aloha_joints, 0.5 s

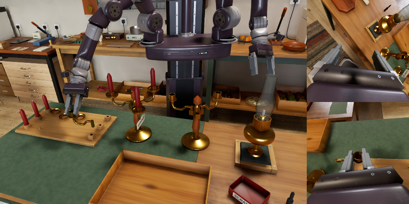R joints 51 23 79 45 -81 -33 -136, 470 -506 153, 75 -7 -66, -8 -100 2, 26. L joints 44 -11 51 134 -47 -29 -146, 300 312 236, 55 5 -83, 43 -87 23, 94. Torso joints 863. Base. Camera 1247 -93 633, -87 -8 -49, -6 100 -5
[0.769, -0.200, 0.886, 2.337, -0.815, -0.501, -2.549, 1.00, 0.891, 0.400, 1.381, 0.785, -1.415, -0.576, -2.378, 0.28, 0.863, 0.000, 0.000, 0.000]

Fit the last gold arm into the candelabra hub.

[0.770, -0.200, 0.886, 2.337, -0.816, -0.502, -2.549, 1.00, 0.722, 0.399, 1.107, 0.903, -1.751, -0.682, -2.114, 0.17, 0.863, 0.000, 0.000, 0.000]
